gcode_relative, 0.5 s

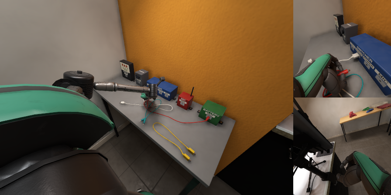R 611 -402 240, 77 -13 -63, -28 -95 -15, 10, tips 15 29 124, 15 65 125, 7 44 74, -10 40 66, -21 39 60. L 538 459 48, 45 -2 -89, -4 -100 0, 2, tips 18 -33 107, 19 -55 110, 7 -45 63, -10 -43 56, -22 -41 51. Base. Head 43 38. Camera 85 59 552, 55 54 -64, 69 -73 -3

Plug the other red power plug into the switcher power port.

T1 G91 G1 X0.0 Y0.0 Z0.0 A0.0 B0.0 C0.0 S10.3
T2 G91 G1 X19.9 Y-0.2 Z-3.7 A0.4 B0.4 C0.9 S0.0
